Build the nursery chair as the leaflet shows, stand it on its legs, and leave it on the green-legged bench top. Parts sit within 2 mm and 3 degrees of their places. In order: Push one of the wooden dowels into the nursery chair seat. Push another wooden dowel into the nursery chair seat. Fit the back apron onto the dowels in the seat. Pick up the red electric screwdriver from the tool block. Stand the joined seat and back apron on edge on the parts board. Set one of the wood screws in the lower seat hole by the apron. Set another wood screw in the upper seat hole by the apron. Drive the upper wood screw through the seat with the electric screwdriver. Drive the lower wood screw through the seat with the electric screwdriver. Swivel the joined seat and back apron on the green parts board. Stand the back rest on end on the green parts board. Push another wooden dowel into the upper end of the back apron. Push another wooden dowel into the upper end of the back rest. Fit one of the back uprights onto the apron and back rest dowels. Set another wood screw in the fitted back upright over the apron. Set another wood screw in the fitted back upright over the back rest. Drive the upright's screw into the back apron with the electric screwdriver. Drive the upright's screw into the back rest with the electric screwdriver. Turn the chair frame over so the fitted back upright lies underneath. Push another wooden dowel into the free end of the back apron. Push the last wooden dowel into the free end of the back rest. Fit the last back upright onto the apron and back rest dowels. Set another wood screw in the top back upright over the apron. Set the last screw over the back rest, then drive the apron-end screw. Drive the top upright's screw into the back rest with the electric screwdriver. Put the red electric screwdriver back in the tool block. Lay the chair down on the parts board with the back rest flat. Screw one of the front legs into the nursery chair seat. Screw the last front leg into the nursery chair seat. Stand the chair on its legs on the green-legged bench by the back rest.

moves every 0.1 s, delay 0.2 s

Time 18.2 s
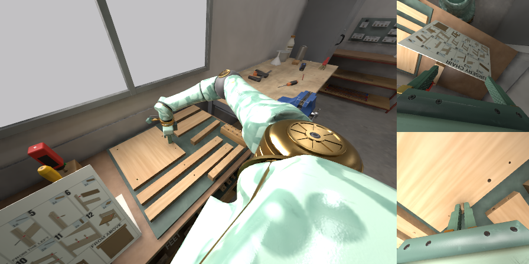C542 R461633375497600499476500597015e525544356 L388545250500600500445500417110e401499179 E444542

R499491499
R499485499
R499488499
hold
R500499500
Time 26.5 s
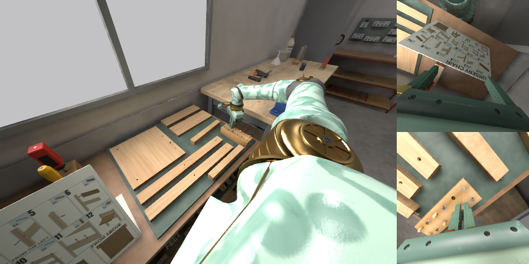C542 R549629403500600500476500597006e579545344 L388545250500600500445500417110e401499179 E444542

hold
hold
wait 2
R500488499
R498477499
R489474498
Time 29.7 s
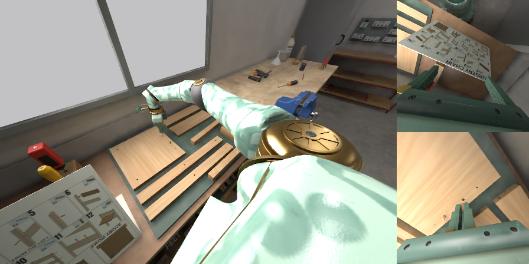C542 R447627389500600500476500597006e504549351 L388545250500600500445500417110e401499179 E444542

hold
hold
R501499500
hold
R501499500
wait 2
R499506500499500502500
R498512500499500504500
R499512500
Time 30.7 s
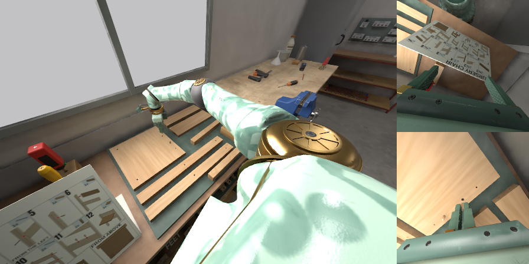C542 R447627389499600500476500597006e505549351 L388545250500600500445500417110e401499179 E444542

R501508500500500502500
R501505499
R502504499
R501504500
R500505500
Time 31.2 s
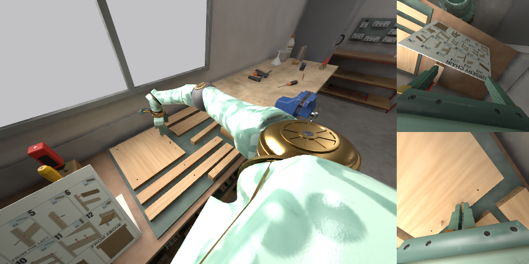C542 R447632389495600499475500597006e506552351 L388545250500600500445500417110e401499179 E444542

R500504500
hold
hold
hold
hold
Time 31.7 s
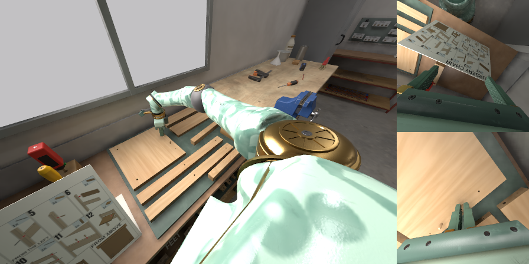C542 R447634389495600499475500597006e505553350 L388545250500600500445500417110e401499179 E444542

R501499501500500500509
R500498501
R500498500
R500497499
R500490499
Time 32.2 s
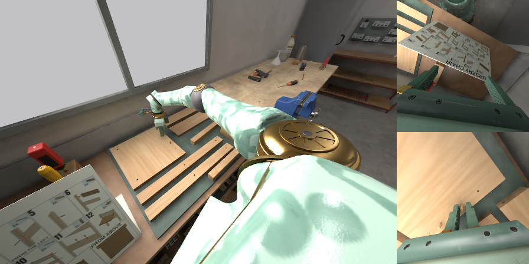C542 R447634389495600499475500597015e505553350 L388545250500600500445500417110e401499179 E444542

R499483499
R500486499
hold
hold
R500500500500500500485
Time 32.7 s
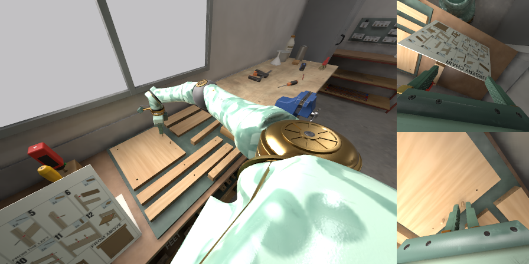C542 R447629389495600499475499597015e506550351 L388545250500600500445500417110e401499180 E444542

hold
hold
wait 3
R500500499
R500505499
R500510500
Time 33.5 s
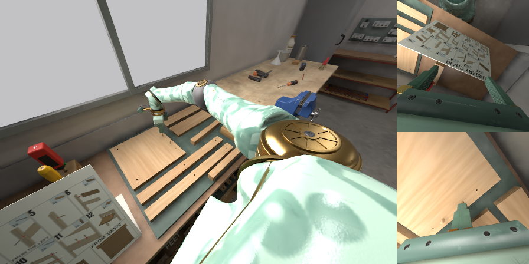C542 R447629389495600499475500597000e506550351 L388545250500600500445500417110e401499179 E444542

R500511500
R501512500
R501515500
R502517500
R502515500
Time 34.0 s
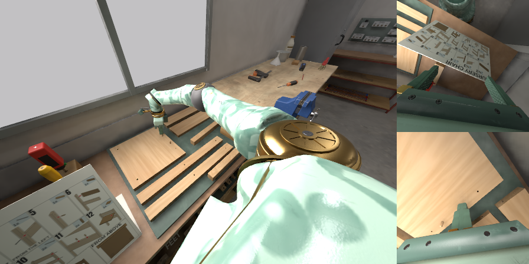C542 R446632389495600499476499597000e505552351 L388545250500600501445500417110e401499180 E444542

hold
R502510500
R499502502500500500510 L499501503
R500502502500500500505
hold
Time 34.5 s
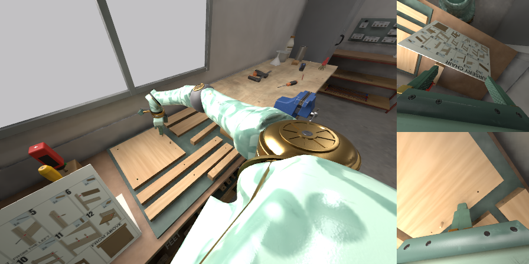C542 R446632390495600500476499597000e504553351 L388545250500600501445500417110e401499180 E444542

hold
hold
hold
hold
hold
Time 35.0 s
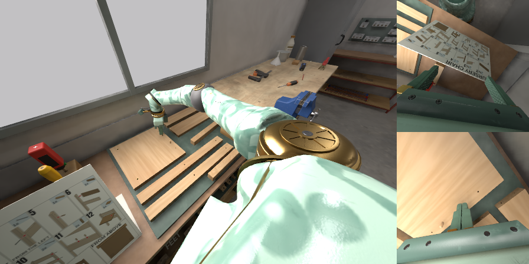C542 R446632390495600499476499597000e504553350 L388545250500600500445500417110e401499180 E444542

hold
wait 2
R501492499
R502482499500500499540
R505471499500500500540
R509465498499500500540
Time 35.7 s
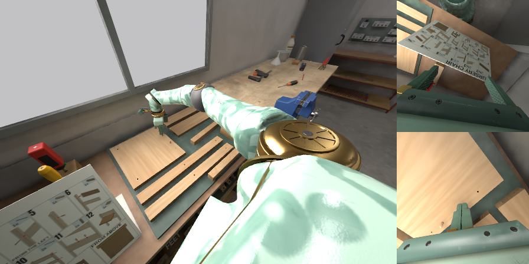C542 R446631389495600499476499597000e505552350 L388545250500600500445500417110e401499180 E444542

R513460499499500500540
R514457499500500500536
R515456499
R516457499
R514461499
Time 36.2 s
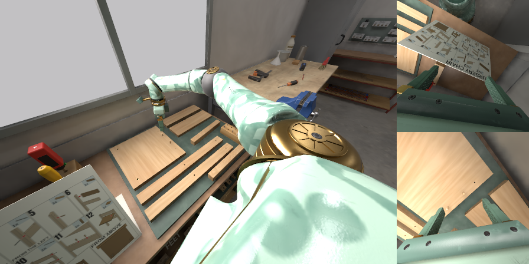C542 R451613389495600500476499597088e515540355 L388545250500600500445500417110e401499179 E444542

R511468499
R507481499
hold
hold
R500500500499500500500
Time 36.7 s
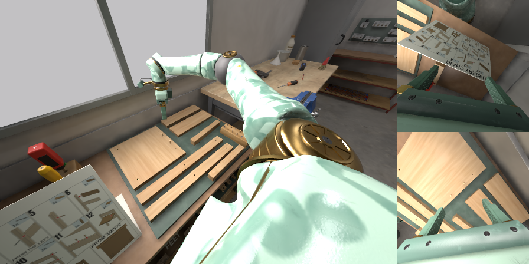C542 R457595389495600500476499597088e524532356 L388545250500600500445500417110e401499180 E444542

hold
hold
hold
L499499500
L497500502501501502500
L494501505502502505500
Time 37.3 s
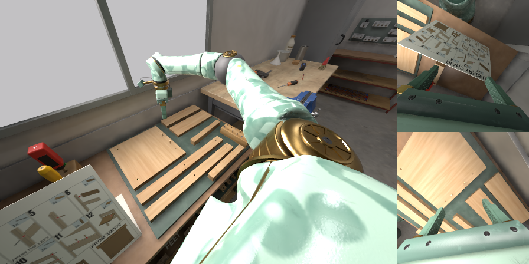C542 R457595389495600499476500597088e523531356 L388545250500600500445500417110e401499179 E444542

L490501507502503507500
L486500510503504509500
L482500514504505511500e499502505
L478499517505507514500e500500506
L476497520505508517500
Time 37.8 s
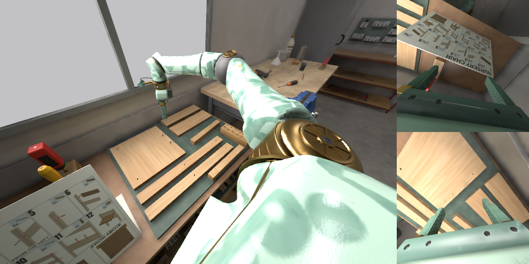C542 R457595389495600499476500597088e523532356 L384546253490599503441497419110e401500181 E444542

L474494523506510519500
L472490526506512521500
L470486529506513523500
L471481532507514526500e498505509
L473476535507516528500
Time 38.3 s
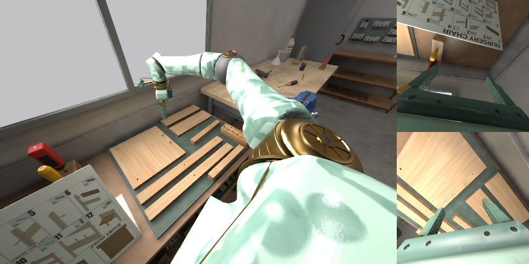C542 R457595389495600499476500597088e523532356 L371544264463592515432484428110e400502185 E444542

L477470537506517530500
L480466539505518531500
L486461540504519533500
L492457540504520535500
L500454539503520536500e497510509
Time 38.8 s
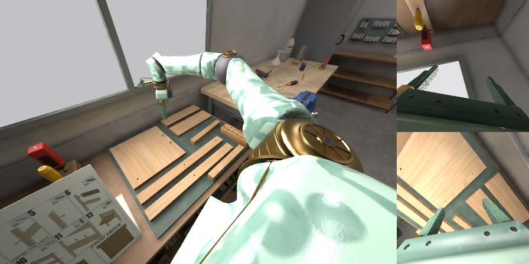C542 R457595389495600499476500597088e523532356 L357531282432563538429455446110e399505190 E444542

L507454537502519537500e497511510
L513468537497522538500e495515506
L518493536490527538500e492520500
L521516531484530536500e491521496
L517534519482528530500e490521488
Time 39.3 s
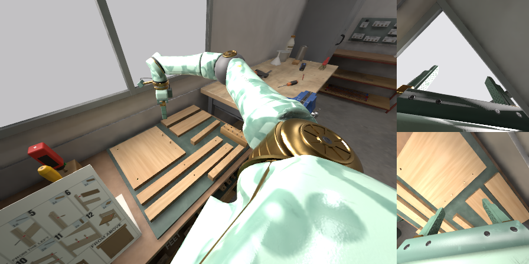C542 R457595389495600499476500597088e523532356 L357510302425515564455417468110e397510195 E444542

L511544507483526523500e491519484
L510545499484524519500e492517481
L511544494487523517500e493516482
L513539491490522516500e494515484
L513537489492520515500e495514486
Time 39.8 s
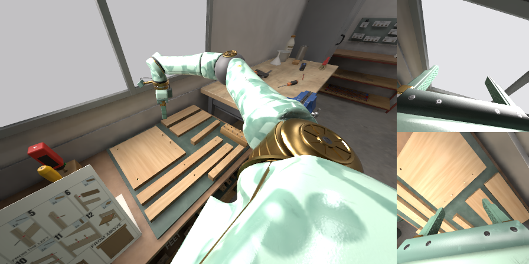C542 R457595389495600499476500597088e523532356 L364527312458510590497400509110e393520190 E444542

L513530488495518513500
L513527487496517512500
L513522488498515510500
L510518489499512508500
L509514491499509506500
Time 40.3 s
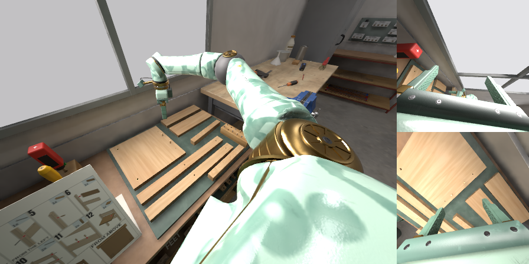C542 R457595389495600499476500597088e523532356 L371545307487515598528406518110e391527182 E444542

L507510492499507505500e500499496
L505505495500505503500
L502501498
hold
hold
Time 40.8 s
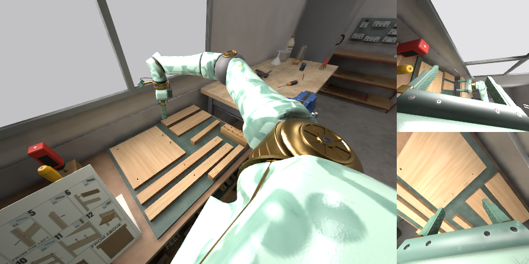C542 R457595389495600499476500597088e523532356 L375552302501516599541410515110e390529179 E444542

hold
hold
hold
L501499499
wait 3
L502498500500501501500
L508494502501504505500
L517488504503508512500
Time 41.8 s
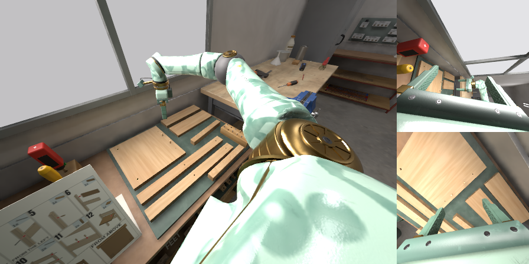C542 R457595389495600499476500597088e523532356 L375552302502516599541410514110e390529179 E444542

L529481506505514521500
L540476506506520529500
L550474505508526537500
L558477501509530543500
L563482495511534548500
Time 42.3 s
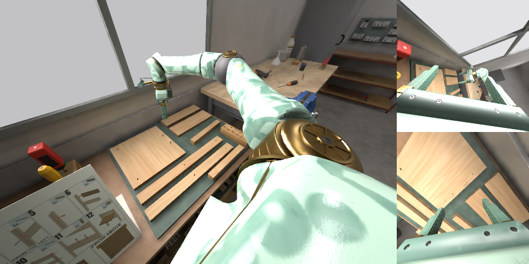C542 R457595389495600499476500597088e523532356 L386545305517514598566425499110e391527181 E444542

L563489489511537552500
L558497483511540554500
L549505479511541555500
L537511476509541554500e509481516
L524513475507540552500e509483514
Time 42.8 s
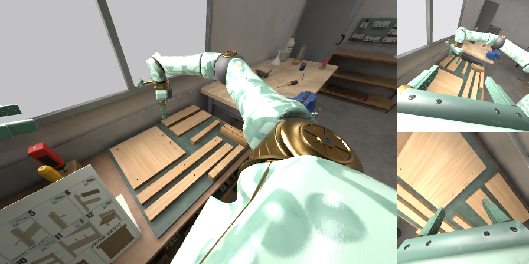C542 R457595389495600499476500597088e523532356 L417537302554532578582503442110e393517188 E444542

L511513476505537548500e510482514
L502511479503534544500e511481512
L495507482500530539500e511482511
L491503485499525533500e510485511
L490500489498520526500e508489508
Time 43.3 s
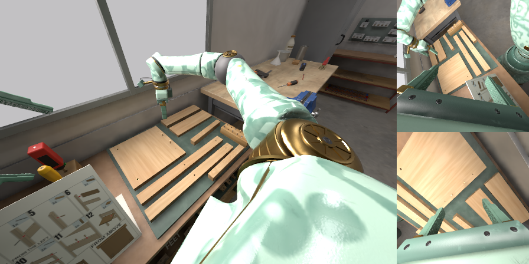C542 R457595389495600499476500597088e523531356 L428543291547575546498553415110e398508194 E444542

L491499491498514520500e507490505
L494498495498509513500e505493504
L497498497499505507500
hold
hold
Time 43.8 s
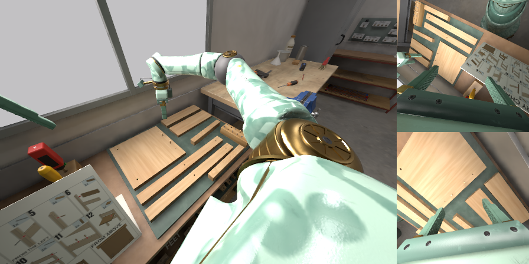C542 R457595389495600499476500597088e523532356 L424544286523592532450539422110e402502197 E444542

hold
hold
B499497502
B497490505
B495482509
B492474513
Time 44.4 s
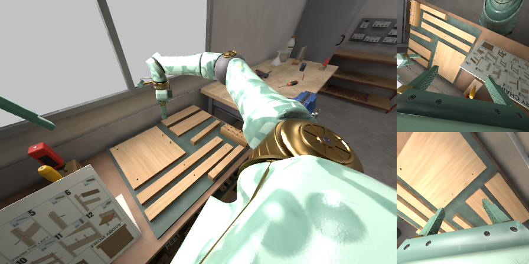C542 R457595389495600499476500597088e524532356 L424544286521593531448538423110e402502198 E444542

B490468516
B489462520
B488458522
L501500500 B487455524
B487453524
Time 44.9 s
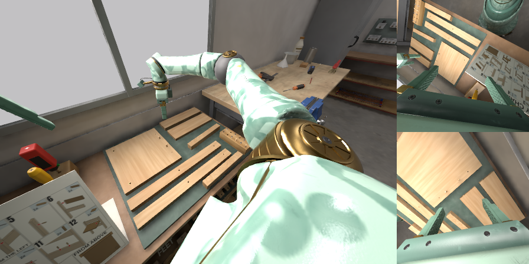C542 R457595389495600499476500597088e523532355 L424543286521593531448538423110e400502198 E444542

B487452525
B487452524
B487455523
B488458521
B489464519
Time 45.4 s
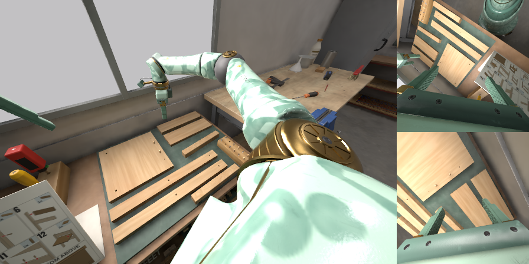C542 R457596389495600499476500597088e522532354 L424544285521593531448538423110e400502197 E444542

B491469516
R499499499 B493476512
B495484509
B497492505
hold
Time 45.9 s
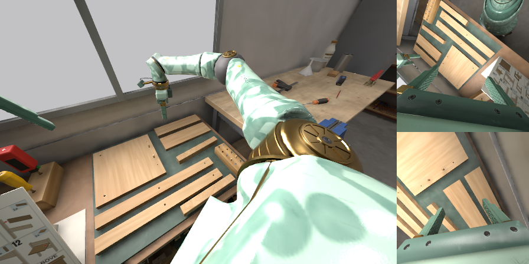C542 R456596389495600499476500597088e523532355 L424544285521593531448537423110e401502197 E444542

hold
hold
hold
hold
hold
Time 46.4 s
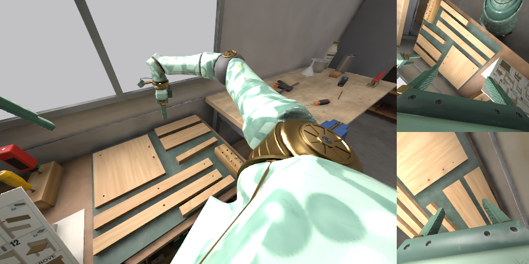C542 R457595389495600499476500597088e523532356 L424544285521593531448538423110e402502198 E444542

hold
R500502500 L500502500
R500509500e500512502 L500509500e494515503
R500518500e501521504 L499517500e490527504
R500526500499500499500e501527505 L498525501e488533504
R500525500e502526505 L499524501e490530504
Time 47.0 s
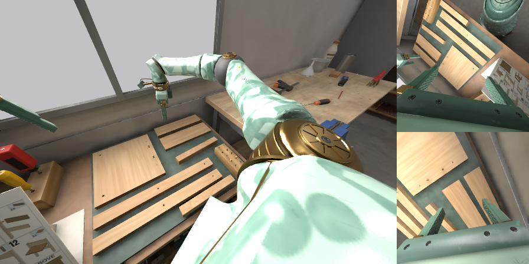C542 R457597389495600499476500597088e523532356 L424545285521593531448538423110e401502198 E444542

R501523499e503525505 L500522500e491528503
R501519500e503524505 L501520499e491525503
R500517500e502521505 L501518499499500499500e492522503
R500518500e502522505 L501518499e492522503
R501518499e503522505 L501518499500500500500e492523503
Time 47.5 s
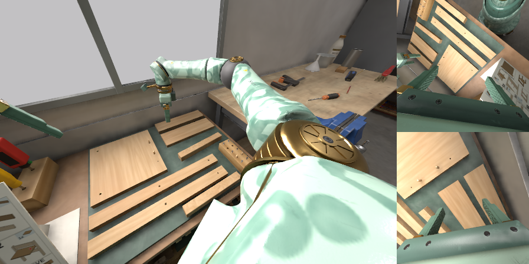C542 R461598386496600498476501597088e529534356 L428546283521593531448538423110e400507197 E444542

R501518499e504522505 L501518499e492523502
R500516499e504524505 L501516499e492523503
R501513499e504525505 L501513498e492522504
R501505500501500500500e504516503 L502505499501500501500e495514502
hold
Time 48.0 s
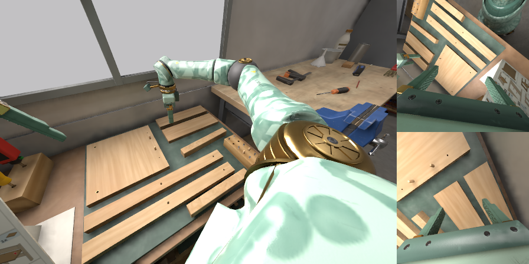C542 R465597383496600498476501597088e535535356 L432545280522593531449538423110e401508195 E444542

R501497499
hold
hold
R513504494500497500500
R528506490500494500500
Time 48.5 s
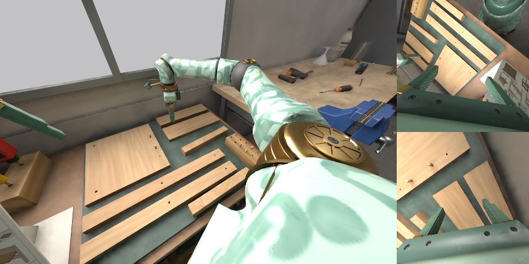C542 R467595382495600499476500597088e537537356 L434543279521593531448538423110e400509195 E444542

R537508496500492499500
R534510507500490498500
R518509524500489498500
R502506539500490499500
R494505547501491499500
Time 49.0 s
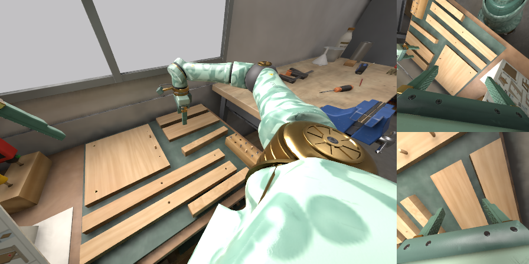C542 R480599383497600499463500593088e548538355 L434543279521593531448538423110e400509195 E444542

R492504548501491499500
R493503542501493499500
R494502533501494499500
R496501520
R498500510
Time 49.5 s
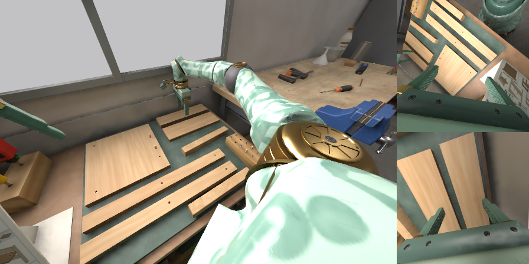C542 R478601405500600498449501586088e532539355 L434543279521593531448538423110e400509195 E444542

R499500504501500500500
hold
hold
hold
R500510499
